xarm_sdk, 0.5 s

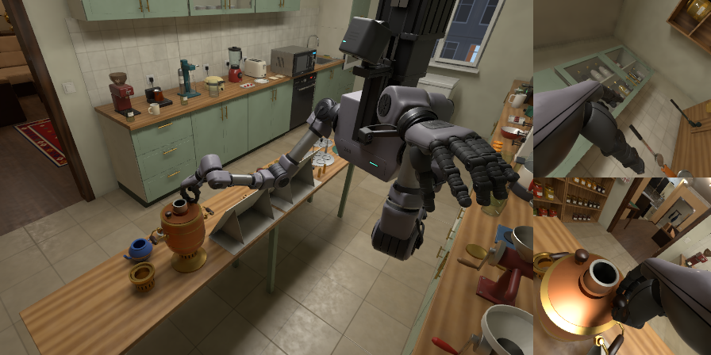R 593 -432 333, 0 0 -100, 55 -84 0, 23, tips 15 29 124, 22 67 125, 5 66 125, -11 40 65, -27 37 59. L 511 433 867, 27 67 -69, -50 -51 -69, 96, tips 15 12 123, 26 -105 124, 5 -106 125, -16 -106 122, -40 -102 103. Base. Camera 923 541 1117, -50 -67 -55, -81 58 4
right.set_servo_cartesian([593.1, -431.9, 332.9, 179.9, 0.2, 33.1])
right.set_gripper_position(200)
right.move_thumb(15.0, 29.1, 124.0)
right.move_index(22.3, 67.0, 125.5)
right.move_middle(5.0, 66.4, 125.2)
right.move_ring(-11.3, 40.2, 64.7)
right.move_little(-27.0, 37.4, 58.6)
left.set_servo_cartesian([511.3, 432.9, 867.2, -134.9, 11.3, -33.3])
left.set_gripper_position(850)
left.move_thumb(15.0, 12.0, 123.1)
left.move_index(25.9, -105.4, 124.4)
left.move_middle(5.0, -106.2, 125.3)
left.move_ring(-16.1, -106.3, 121.7)
left.move_little(-39.7, -102.0, 103.2)
base.move(0.0, 0.0, 0.0)

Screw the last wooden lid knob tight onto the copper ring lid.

right.set_servo_cartesian([594.0, -432.4, 332.4, 180.1, -0.2, 24.8])
right.set_gripper_position(39)
right.move_thumb(15.9, 39.3, 121.2)
right.move_index(21.6, 60.4, 123.6)
right.move_middle(5.0, 61.6, 123.5)
right.move_ring(-11.3, 40.3, 62.8)
right.move_little(-27.0, 37.5, 57.3)
left.set_servo_cartesian([511.4, 432.9, 867.2, -134.9, 11.3, -33.2])
base.move(0.0, -0.1, 0.0)
